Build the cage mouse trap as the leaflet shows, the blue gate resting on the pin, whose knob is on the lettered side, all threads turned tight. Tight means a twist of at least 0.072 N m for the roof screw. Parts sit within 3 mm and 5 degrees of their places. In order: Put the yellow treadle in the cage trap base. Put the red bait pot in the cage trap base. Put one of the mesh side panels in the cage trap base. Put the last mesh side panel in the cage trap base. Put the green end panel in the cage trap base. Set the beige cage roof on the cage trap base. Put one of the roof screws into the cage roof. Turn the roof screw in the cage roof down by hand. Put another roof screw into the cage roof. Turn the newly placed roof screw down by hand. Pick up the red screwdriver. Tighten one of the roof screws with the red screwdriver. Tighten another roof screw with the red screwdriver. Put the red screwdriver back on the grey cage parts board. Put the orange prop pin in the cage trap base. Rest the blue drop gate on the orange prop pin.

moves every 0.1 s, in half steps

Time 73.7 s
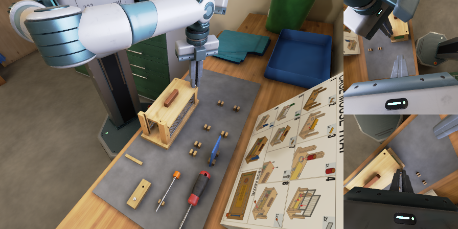C549 R516615383500600500599500513008e446540334 L521596414484594470413500549000e571535509

R497498501500650500500
R497498501500622500500e501460513
R497498501500576500500
hold
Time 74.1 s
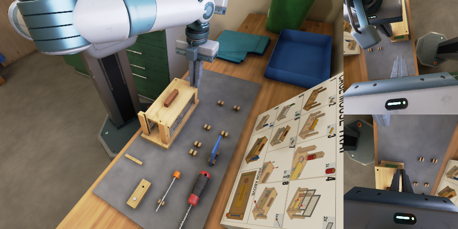C549 R516615383500600500585500448008e446534336 L521596414484594470413500549000e571536509

hold
hold
hold
R497498501500452500510
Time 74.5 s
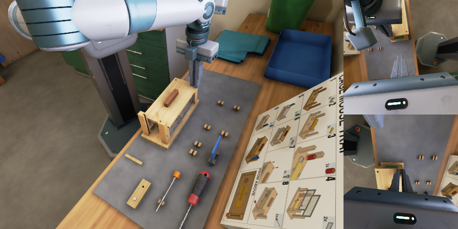C549 R516615383500600500581500441008e446533336 L521596414484594470413500549000e571536509

R497498501500404500506
R496498499500366500500
R496498499500354500500
R496498499500350500500
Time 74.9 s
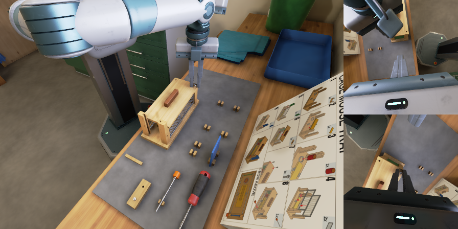C549 R516615383500600500600500498014e446536335 L521596414484594470413500549000e571536509

R497498501500348500500
R498498499500348500500
R497498501500348500500
R497500501500350500500
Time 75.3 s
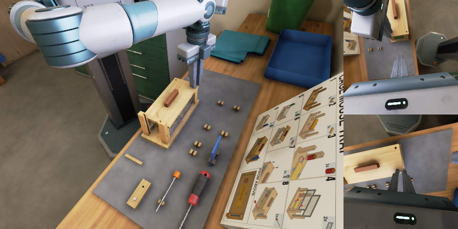C549 R516615383499600500567501574014e446541334 L521596414484594470413500549000e571535509

R497498501501348498500
R497498501500348500500
R496498499500348500500
R498498499500348500500
